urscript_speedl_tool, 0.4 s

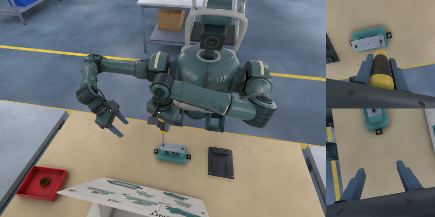R -177 646 477, 49 86 -10, -18 -1 -98, 60. L -4 581 436, 0 100 0, -81 0 59, 29. Base. Camera 790, 0 74 67, 100 1 0

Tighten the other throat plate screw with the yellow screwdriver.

speedl(in_tool([0.000, 0.000, 0.000, 0.00, 0.00, 0.00]), a=5) # right
rq_move(117) # right
speedl(in_tool([-0.002, -0.001, -0.004, 0.00, -0.01, -2.09]), a=5) # left
rq_move(255) # left
set_base([0.000, 0.000, 0.000])
